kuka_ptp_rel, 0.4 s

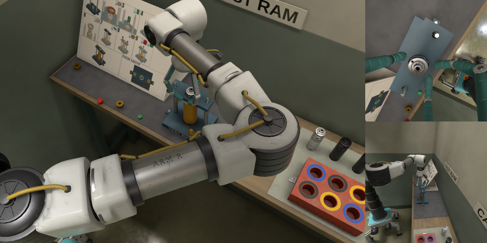R joints 100 61 -102 114 92 -86 -111, 531 -316 157, 0 -2 -100, -96 28 -1, 44, tips 0 -45 199, 15 13 197, -15 14 197. Torso joints 425. Base. Camera -74 -487 938, 54 17 -82, 29 -96 0

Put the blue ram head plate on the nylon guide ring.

PTP_REL {A1 -0.15, A2 0.04, A3 0.02, A4 0.19, A5 -0.15, A6 0.08, A7 0.16}
GRIP(47.1)
SET_thumb({thumb_x 0.0, thumb_y -27.8, thumb_z 4.2})
SET_index({index_x 2.0, index_y 17.6, index_z 2.9})
SET_middle({middle_x -3.9, middle_y 19.4, middle_z 4.1})
